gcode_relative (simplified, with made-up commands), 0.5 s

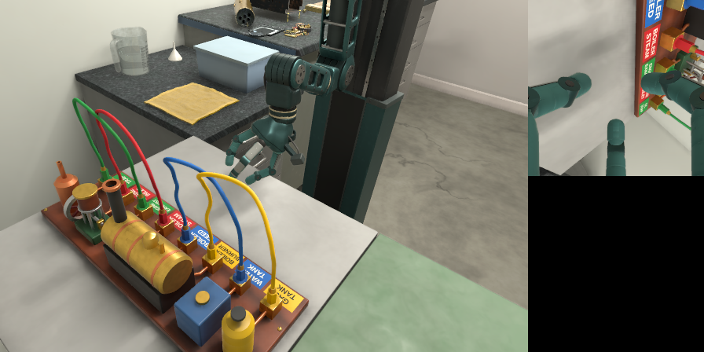R 366 -1 104, 58 -30 -76, 59 -49 64, 54, tips 0 -35 153, 31 18 152, -30 18 153. Base. Camera 806 468 581, -59 -53 -61, -69 72 5

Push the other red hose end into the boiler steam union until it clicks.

M2
